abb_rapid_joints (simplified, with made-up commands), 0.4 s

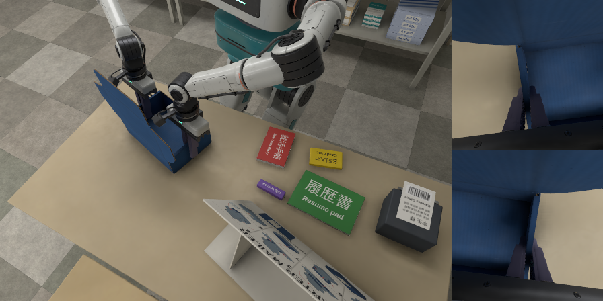R joints 94 31 -110 101 -96 70 -108, 470 -125 29, 11 0 -99, 0 -100 0, 9. L joints 106 24 -124 100 -86 59 -107, 473 115 32, 11 0 -99, 0 -100 0, 10. Torso joints 339. Base. Camera 737 596 823, -36 -42 -83, -70 71 -6
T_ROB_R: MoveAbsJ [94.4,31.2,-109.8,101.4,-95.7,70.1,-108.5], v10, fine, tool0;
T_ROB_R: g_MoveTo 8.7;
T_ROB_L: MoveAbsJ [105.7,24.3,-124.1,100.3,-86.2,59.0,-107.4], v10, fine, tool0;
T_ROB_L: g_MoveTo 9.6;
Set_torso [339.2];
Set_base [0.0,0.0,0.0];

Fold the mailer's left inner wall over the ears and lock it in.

T_ROB_R: MoveAbsJ [94.0,29.0,-109.4,99.1,-95.2,70.2,-110.1], v30, fine, tool0;
T_ROB_R: g_MoveTo 0.0;
T_ROB_L: MoveAbsJ [105.5,25.8,-124.7,100.8,-86.5,58.7,-106.7], v30, fine, tool0;
T_ROB_L: g_MoveTo 0.0;
Set_base [0.1,0.1,0.0];
